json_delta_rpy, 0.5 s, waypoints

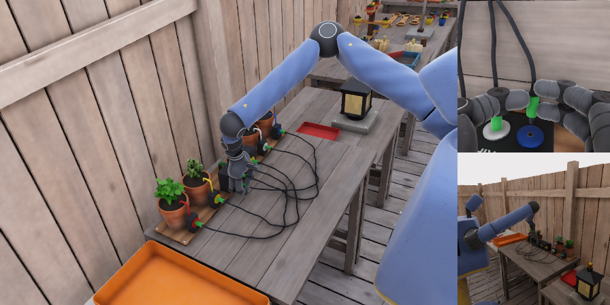R 757 73 898, 4 -19 -98, -20 96 -19, 5, tips 0 -16 158, 15 9 160, -15 14 160. Base. Camera -112 859 1913, 63 -52 -58, -70 -71 -12

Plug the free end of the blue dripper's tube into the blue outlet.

{"arm": {"position": {"x": 13.6, "y": 3.2, "z": 3.2}, "rotation": {"roll": -0.4, "pitch": 2.2, "yaw": -0.8}, "grip": 0.00, "thumb": {"thumb_x": 0.0, "thumb_y": 19.4, "thumb_z": -12.4}, "index": {"index_x": 0.0, "index_y": -17.1, "index_z": -10.3}, "middle": {"middle_x": 0.0, "middle_y": -16.0, "middle_z": -9.1}}, "base": {"forward": -0.1, "left": 0.0, "turn_left": 0.0}}
